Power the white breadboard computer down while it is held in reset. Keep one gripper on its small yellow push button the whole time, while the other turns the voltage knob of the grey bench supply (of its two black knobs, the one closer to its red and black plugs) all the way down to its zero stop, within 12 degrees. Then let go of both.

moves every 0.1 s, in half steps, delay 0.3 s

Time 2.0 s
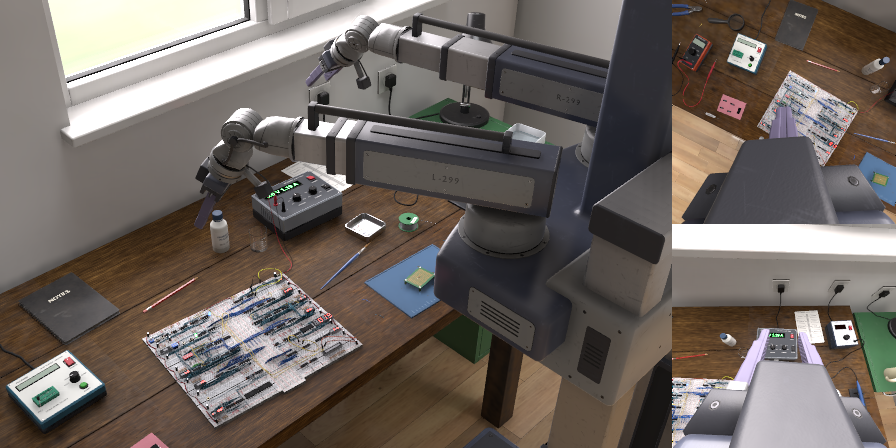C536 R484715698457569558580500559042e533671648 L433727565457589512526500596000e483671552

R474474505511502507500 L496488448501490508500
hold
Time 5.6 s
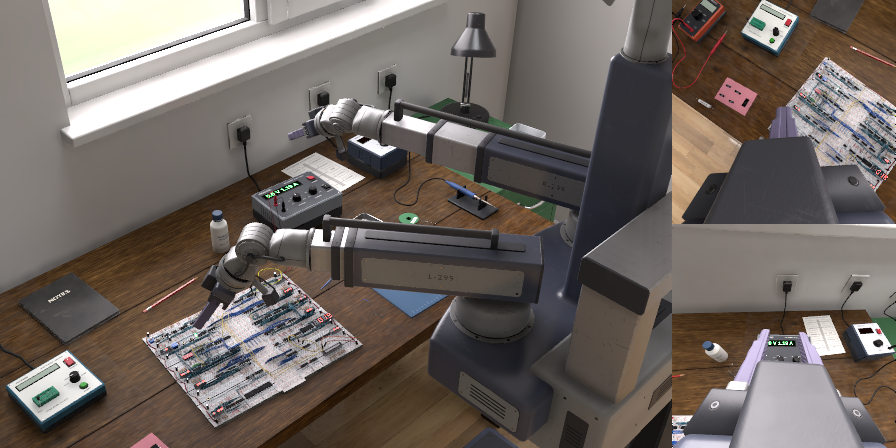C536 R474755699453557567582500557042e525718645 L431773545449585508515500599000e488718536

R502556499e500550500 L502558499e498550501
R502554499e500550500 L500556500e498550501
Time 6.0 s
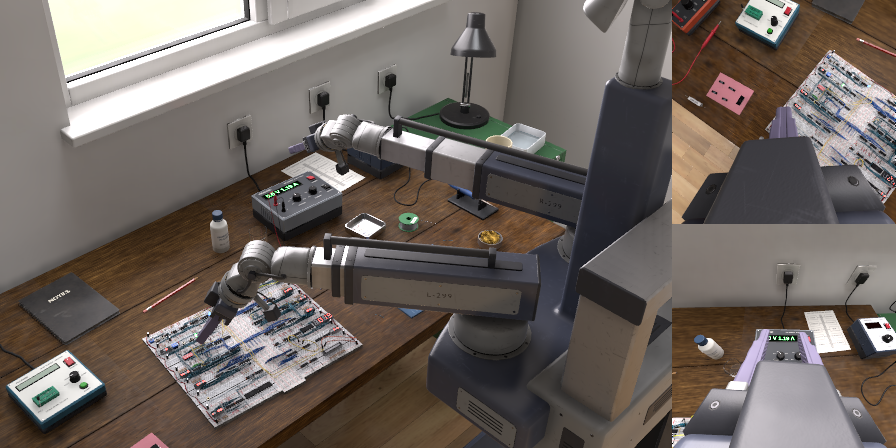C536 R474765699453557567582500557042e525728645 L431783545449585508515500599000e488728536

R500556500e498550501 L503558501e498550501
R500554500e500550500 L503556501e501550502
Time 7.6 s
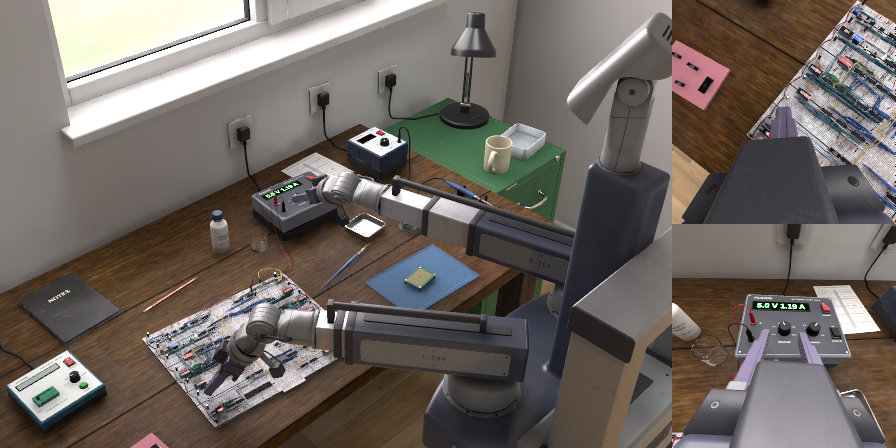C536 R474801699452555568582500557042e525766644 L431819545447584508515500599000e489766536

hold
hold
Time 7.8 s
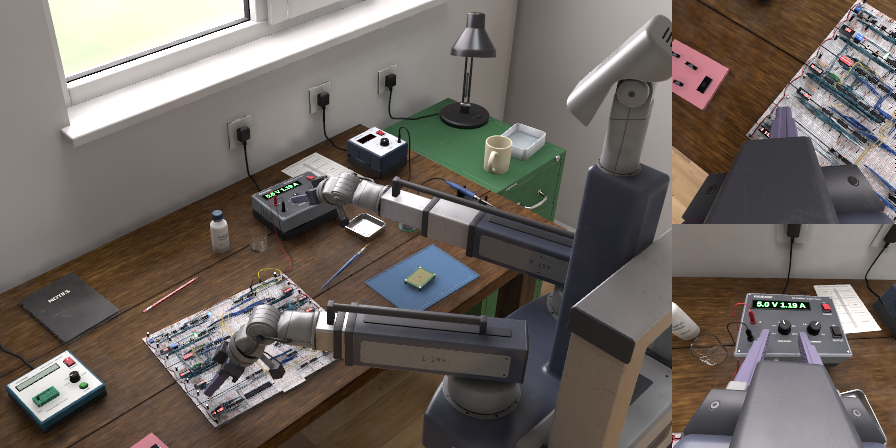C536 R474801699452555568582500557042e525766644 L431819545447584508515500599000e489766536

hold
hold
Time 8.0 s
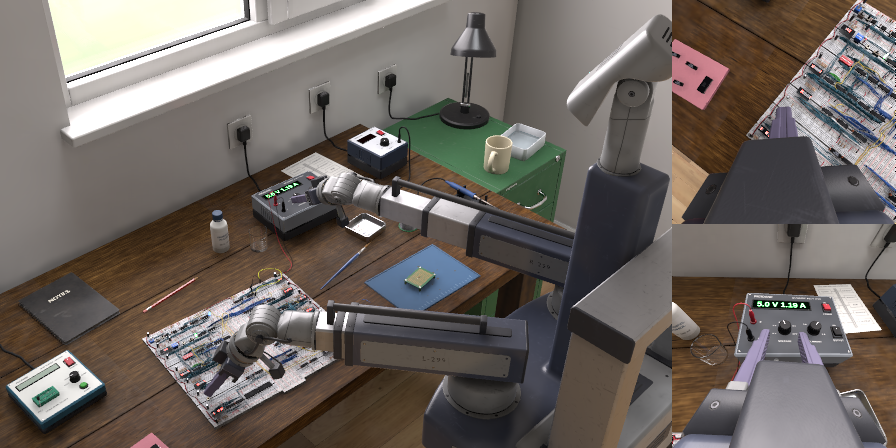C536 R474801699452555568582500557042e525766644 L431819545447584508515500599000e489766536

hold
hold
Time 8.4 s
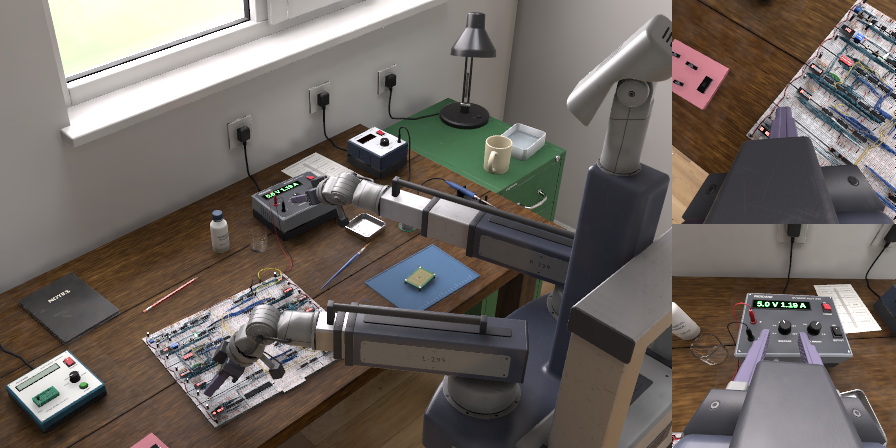C536 R474801699452556568582500557042e525766644 L431819545447584508515500599000e489766536

R486510526495500498500 L501518502496500484500
R486510526495500498500 L500516500496500484500
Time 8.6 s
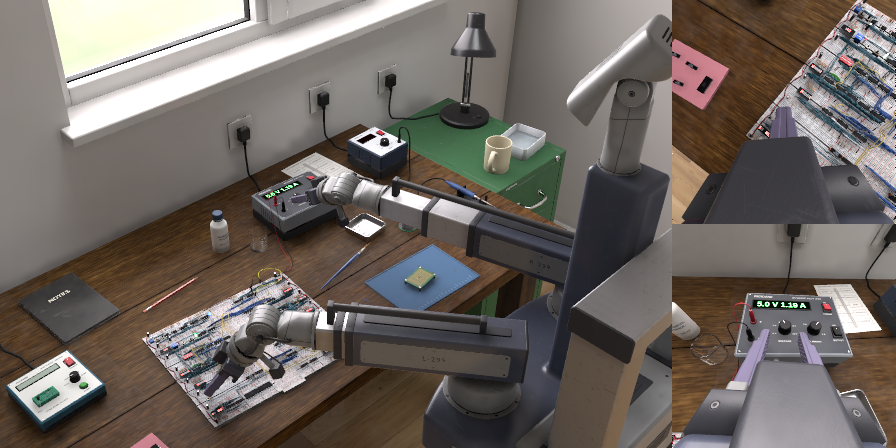C536 R474801699452556568582500557042e525766644 L431819545447585508515500599000e489766536

R487508524495500498500 L500512500497500486500
R487508522494500496500 L502510499497500486500
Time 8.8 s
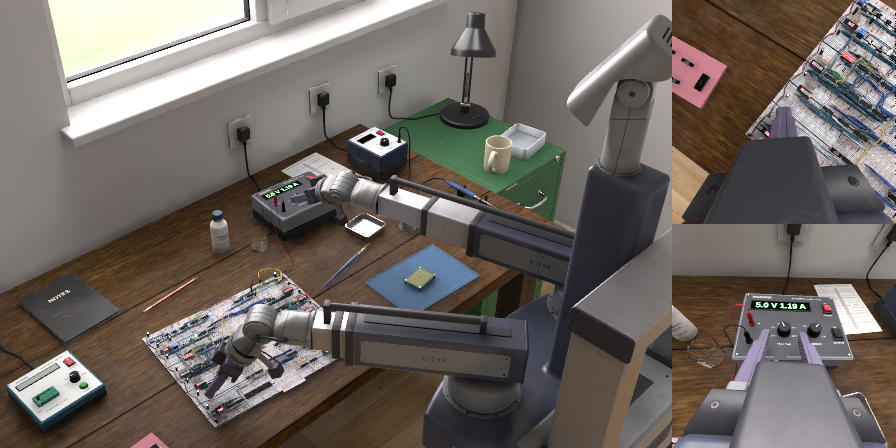C536 R472802702453557568582500557042e524766646 L431821545451587507515500599000e487766537

R489508517 L503508501498500488500
R493504511497500497472 L501506502498500490500
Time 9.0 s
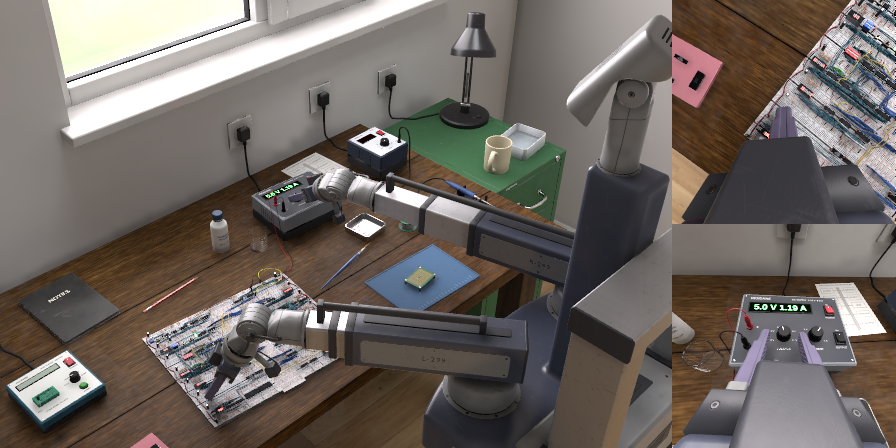C536 R471803704453558566582500557042e522766649 L431823545456589506515500599000e484766537

R496504508
hold
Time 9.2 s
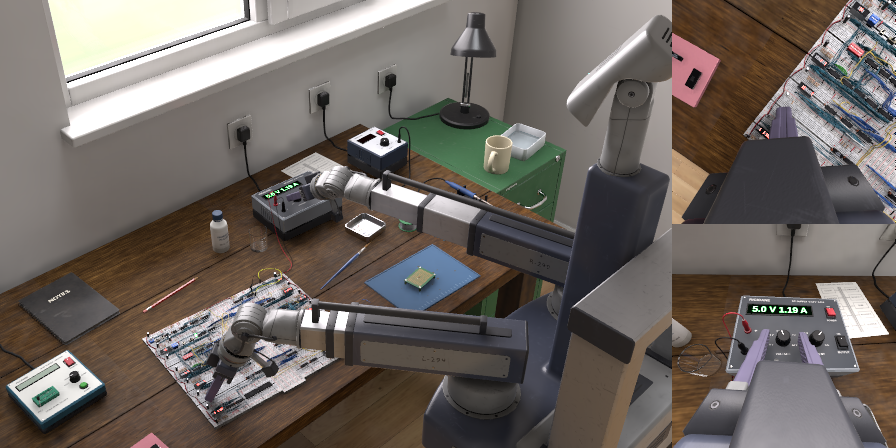C536 R470804706454560565582500557042e520766651 L431824545459591505515501599000e482766538

hold
hold
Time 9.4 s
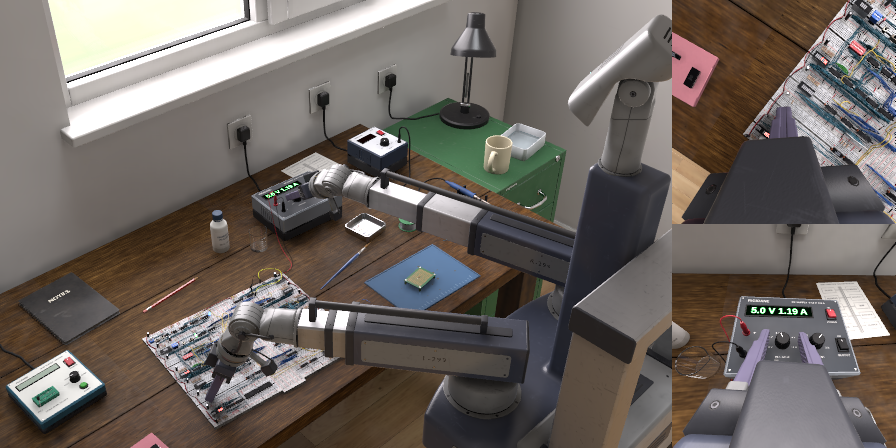C536 R469804707454561565582500557042e519766653 L431824545461592505514501599000e480766538

hold
hold
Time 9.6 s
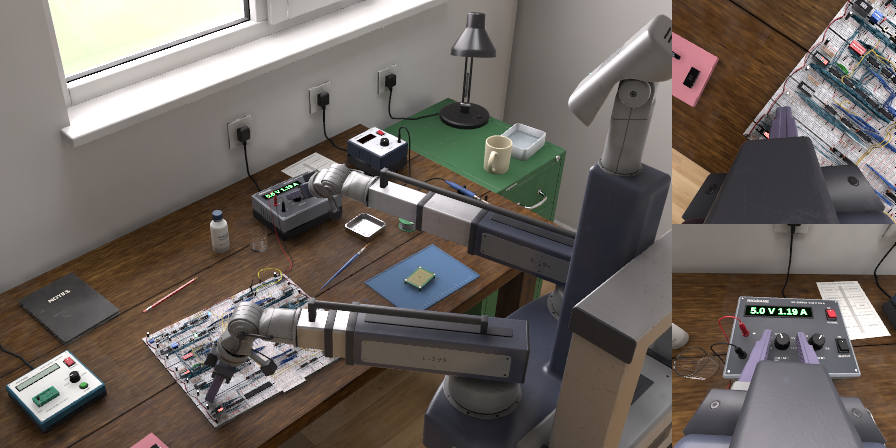C536 R469805707455561565582500557031e518766653 L431824545461592505514501599000e480766538

hold
hold
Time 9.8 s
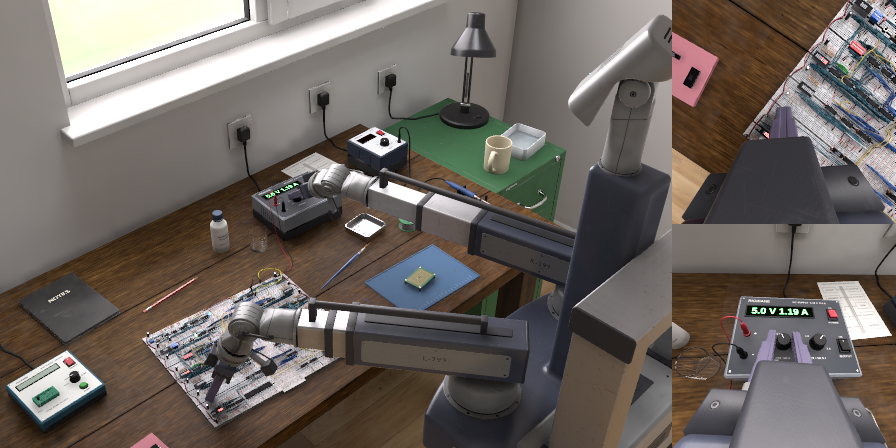C536 R469805707454561565582500557023e518766653 L431824545461592505514501599000e480766538

R501502502500492500500
R499502503499484498500
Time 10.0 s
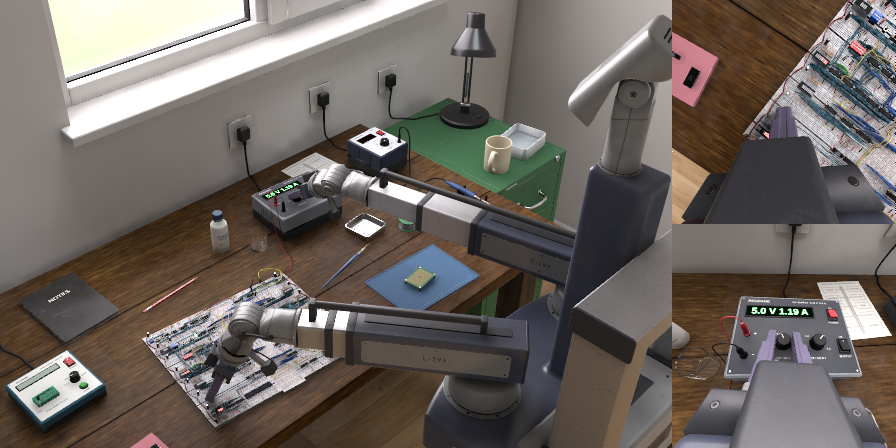C536 R469805707454561565582500558023e518766653 L431824545461592505514501599000e480766538

R499502503499472498500
R498502501499464498500
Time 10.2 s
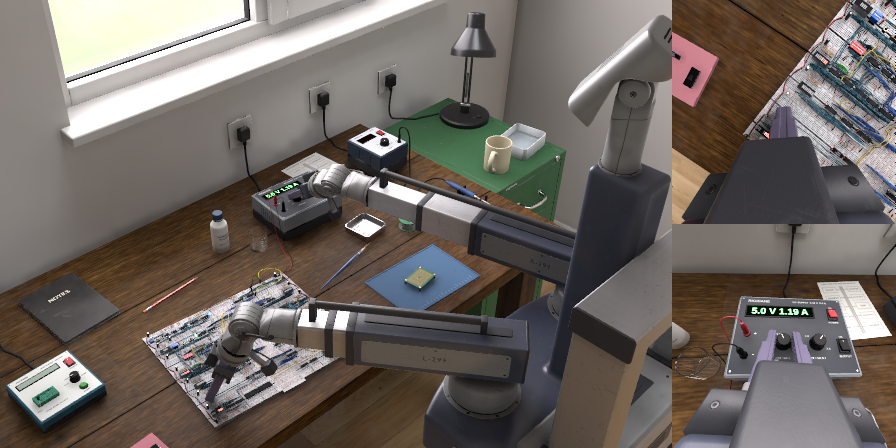C536 R469805707454561565582500558023e518766653 L431824545461592505514501599000e480766538

R498502501499460498500
R500502500499460498500
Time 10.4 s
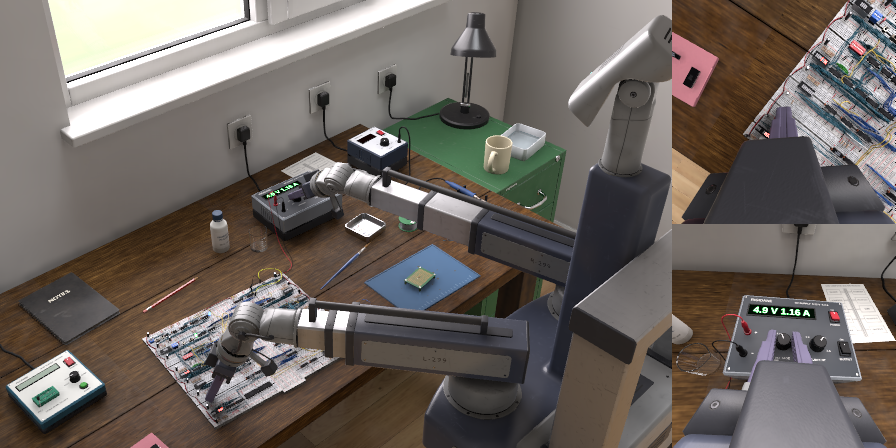C536 R469805707450561561578500563023e520766655 L431824545461592505514501599000e480766538

R500502500499460498500
R500502500499458498500
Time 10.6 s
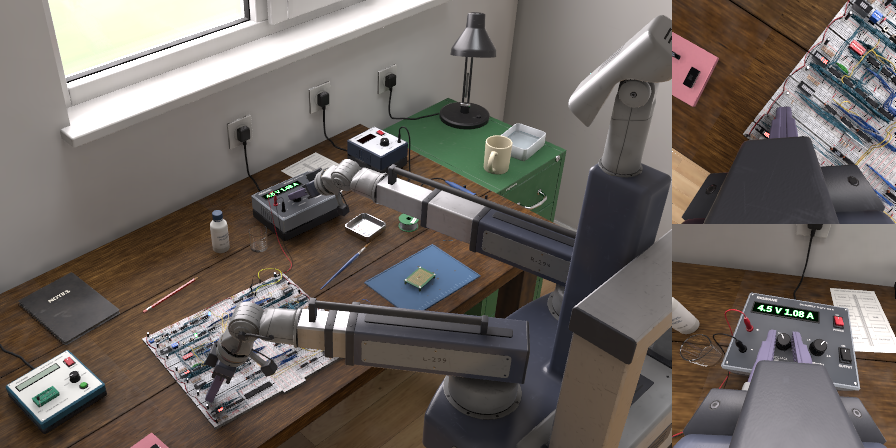C536 R469805707442561554569500573023e523766658 L431824545461592505514501599000e480766538

R500502500499458498500
R499502498501458497500
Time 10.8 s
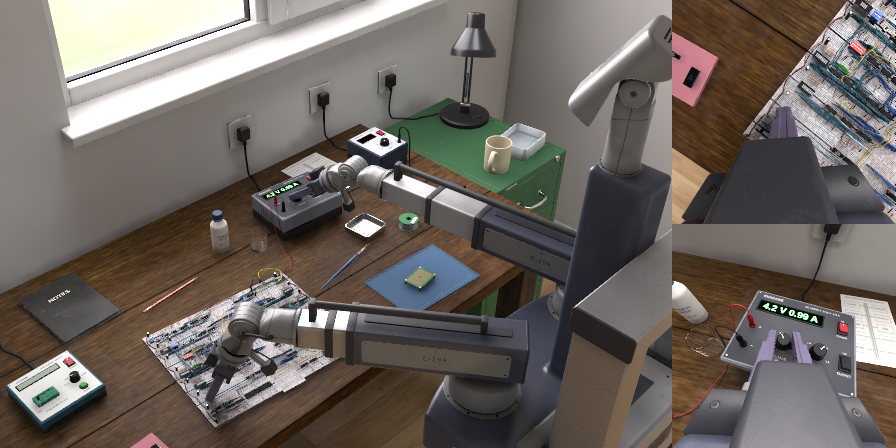C536 R468805707436561546559500581022e527766661 L431824545461592505514501599000e480766538

R499502498501460497500
R499504498501458497500
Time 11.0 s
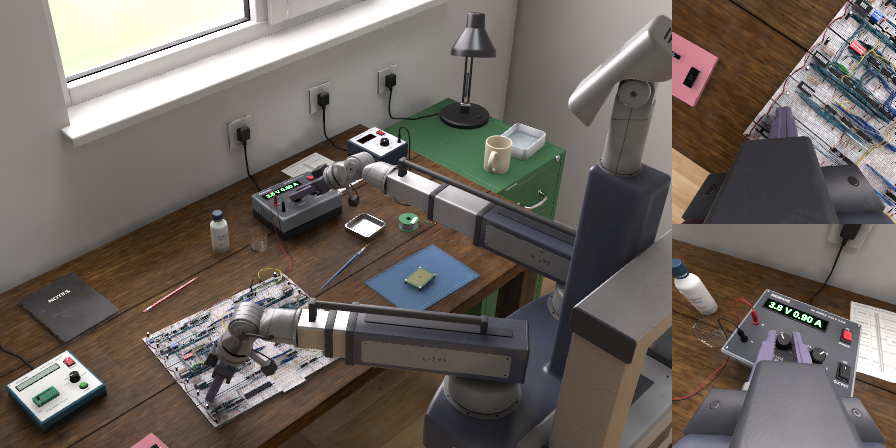C536 R468804706430561536546501589022e530766666 L431824545461592505514501599000e480766538

R499504498499458498500
R499504498499458498500
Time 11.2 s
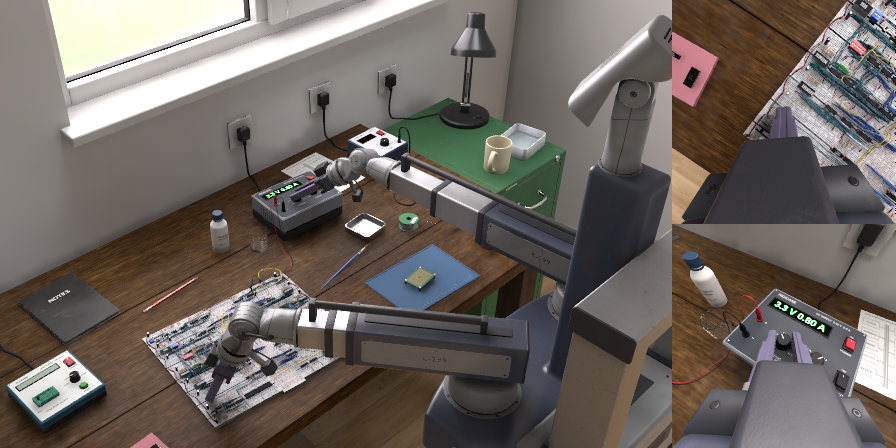C536 R468804706425561527534500594022e533766671 L431824545461592505514501599000e480766538

R499504498499458498500
R499504498499458498500
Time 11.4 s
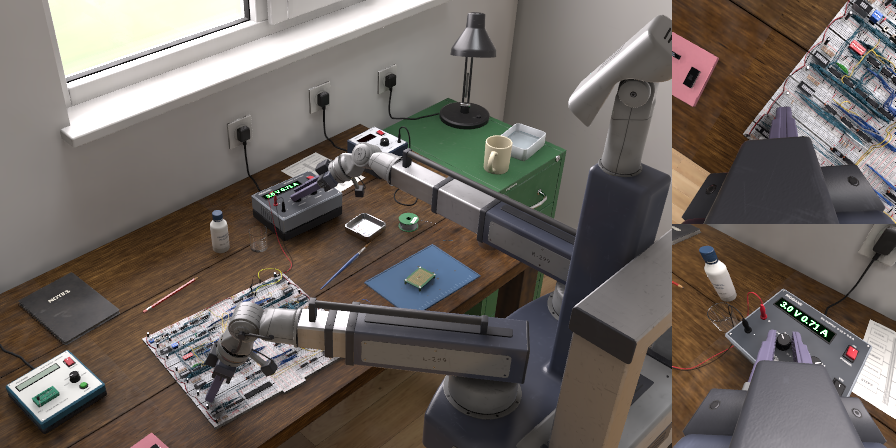C536 R468804706422561516521500598022e534766677 L431824545461592505514501599000e480766538

R501504497499458498500
R501502497501458497500
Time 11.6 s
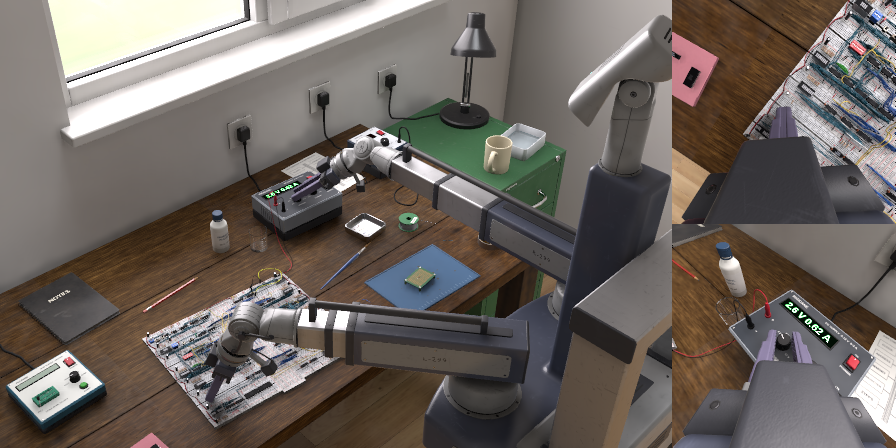C536 R468804706421561506507500600022e534766683 L431824545461592505514501599000e480766538

R501502497502458499500
R501502497501458497500
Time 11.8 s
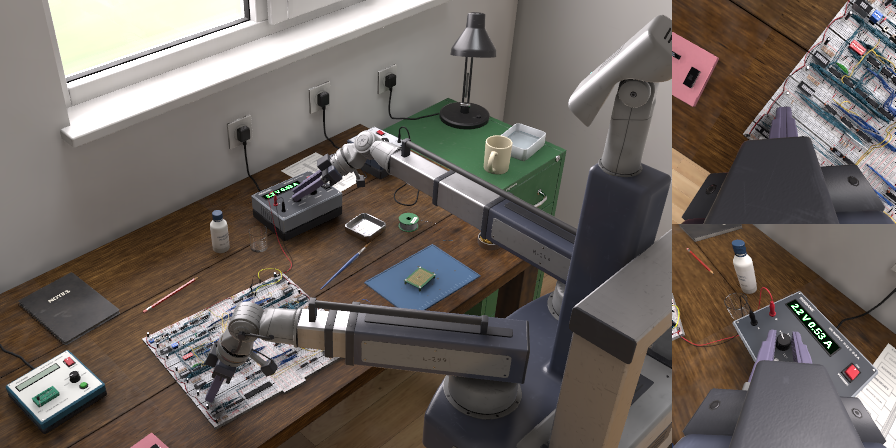C536 R468804705421561495494500600022e534766689 L431824545461592505514501599000e480766538

R501502497499456498500
R501502497499456498500
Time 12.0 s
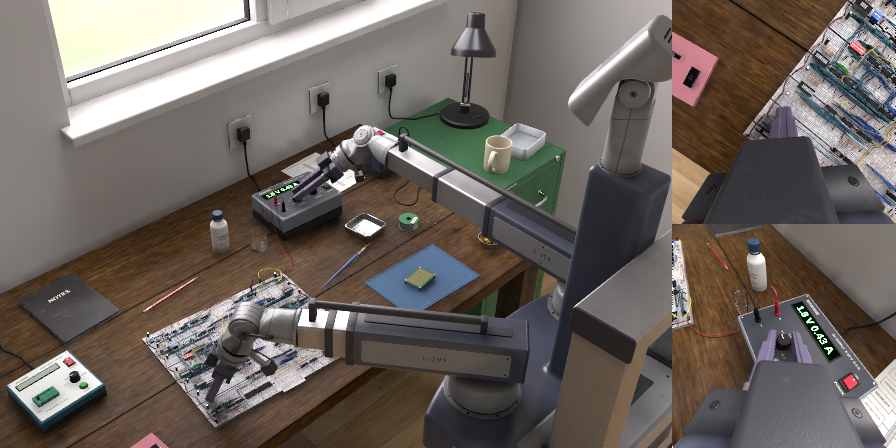C536 R468804705422561484480500598022e533766695 L431824545461592505514501599000e480766538

R501502497499458498500
R503504497501458497500
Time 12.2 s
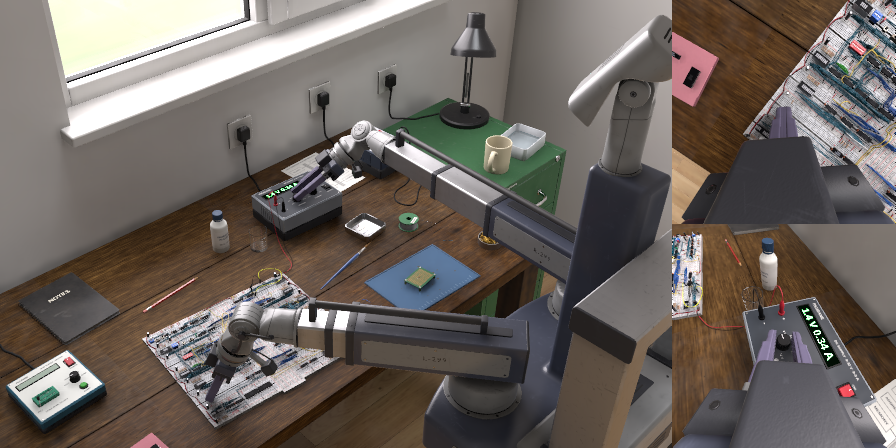C536 R468804705425561474467500594022e531766701 L431824545461592505514501599000e480766538

R503504497501458497500
R503504497501458497500
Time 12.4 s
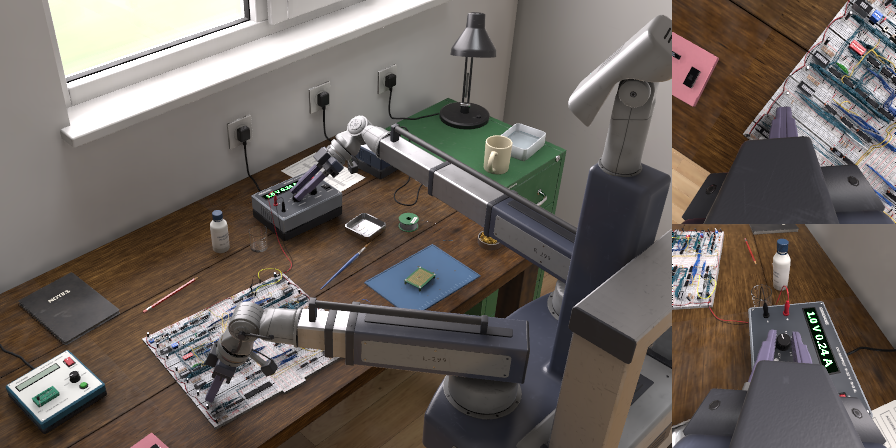C536 R468804705429561463454500589022e528766707 L431824545461592505514501599000e480766538

R503504497501464497500
R503504497499472498500
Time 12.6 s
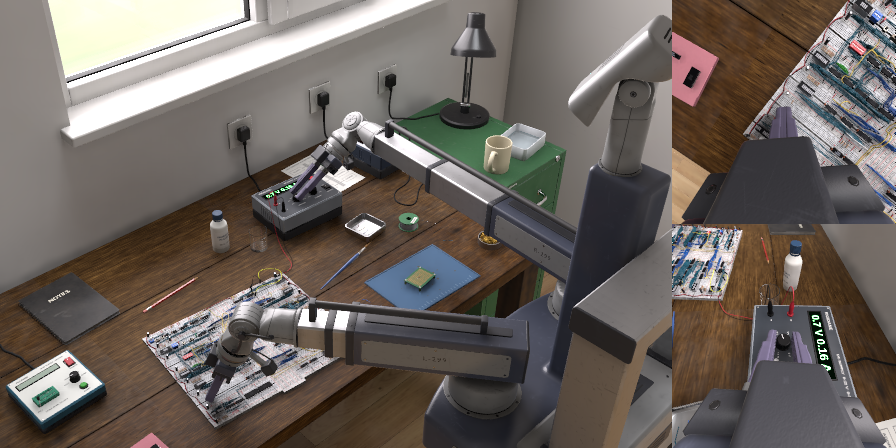C536 R468804705435561454442500582022e525766712 L431824545461592505514501599000e480766538

hold
hold
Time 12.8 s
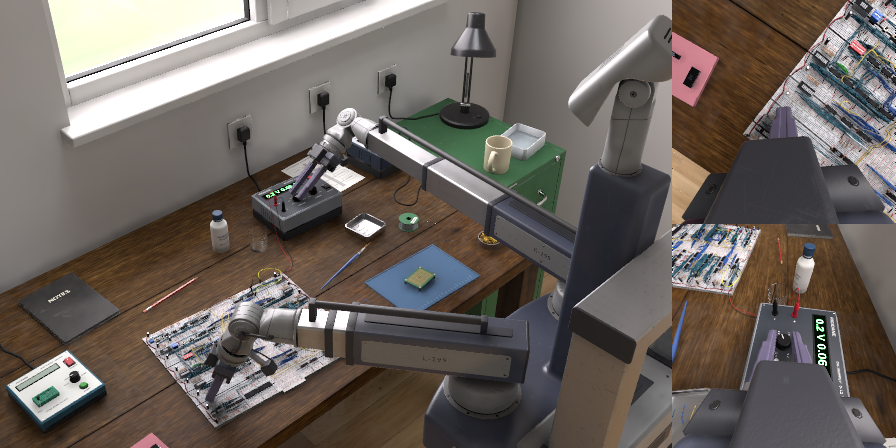C536 R468804704442561446432499573022e521766718 L431824545461592505514501599000e480766538

R502504499
hold
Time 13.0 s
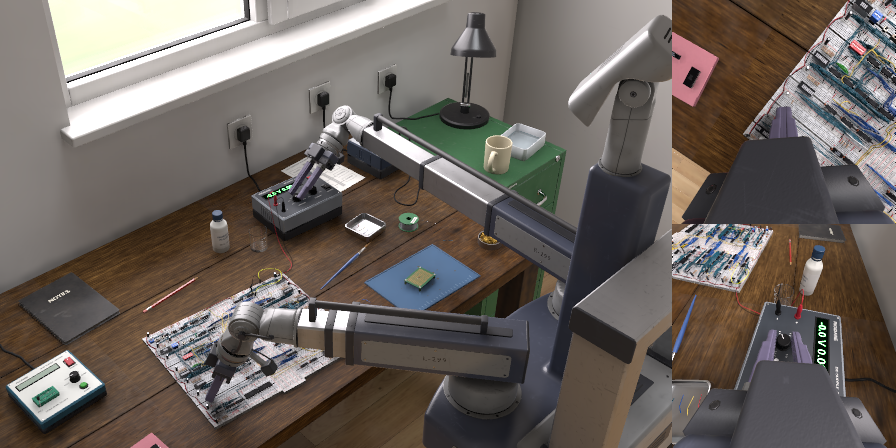C536 R468804704446561442426499568022e518766721 L431824545461592505514501599000e480766538

hold
R502504499501498497520 L500496500501500504500
L500488500503500514500
L498478501503500520500
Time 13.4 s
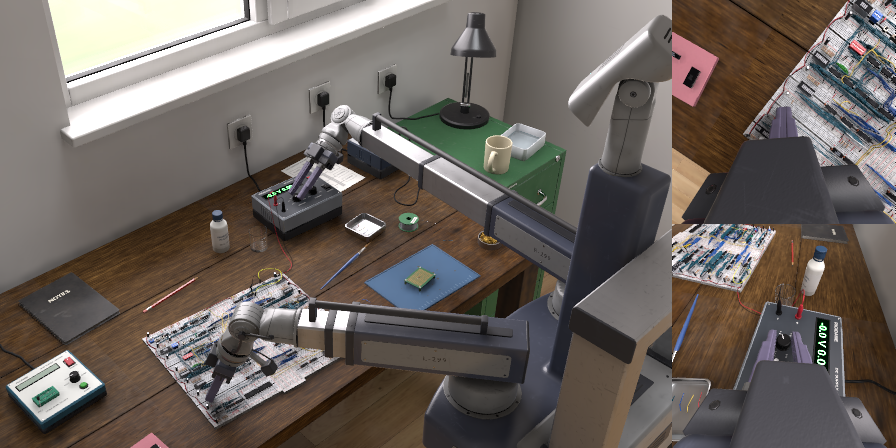C536 R469804704446561441426500567022e518766722 L431824545461592505514501599000e480766538

L499476503504500522540
L501476502503500520540
